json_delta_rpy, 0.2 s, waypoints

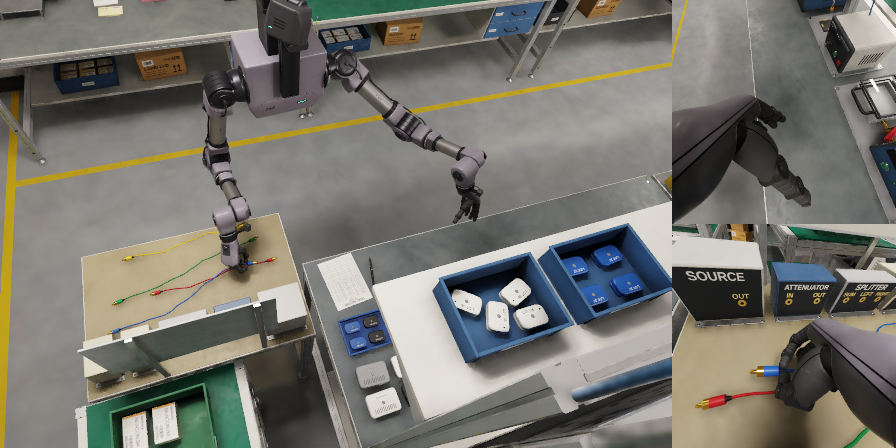R 462 -300 42, 12 42 -90, 81 -56 -16, 0, tips 15 37 108, 21 52 109, 5 44 66, -12 41 58, -27 38 54. L 644 511 226, 43 -35 -83, 9 -90 43, 96, tips 15 12 123, 26 -106 124, 5 -106 125, -16 -106 122, -40 -102 103. Base. Camera 1203 -380 1561, -45 27 -85, 38 92 9

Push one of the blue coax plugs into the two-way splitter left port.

{"right": {"position": {"x": -20.3, "y": -7.7, "z": 8.8}, "rotation": {"roll": 1.3, "pitch": -0.2, "yaw": -9.6}, "thumb": {"thumb_x": 2.0, "thumb_y": 14.0, "thumb_z": -7.0}, "index": {"index_x": -1.0, "index_y": -12.0, "index_z": -8.0}, "middle": {"middle_x": 0.0, "middle_y": 0.0, "middle_z": -2.0}, "ring": {"ring_x": 0.1, "ring_y": 0.3, "ring_z": -1.0}, "little": {"little_x": 0.0, "little_y": 0.9, "little_z": -1.4}}, "left": {"position": {"x": -0.1, "y": -0.1, "z": -0.2}, "thumb": {"thumb_x": 0.0, "thumb_y": -0.1, "thumb_z": 0.0}, "index": {"index_x": 0.0, "index_y": 0.1, "index_z": 0.0}, "middle": {"middle_x": 0.0, "middle_y": 0.1, "middle_z": 0.0}, "ring": {"ring_x": 0.0, "ring_y": -0.1, "ring_z": 0.0}, "little": {"little_x": 0.0, "little_y": 0.1, "little_z": 0.0}}, "base": {"forward": -0.1, "left": 0.1, "turn_left": 0.0}}
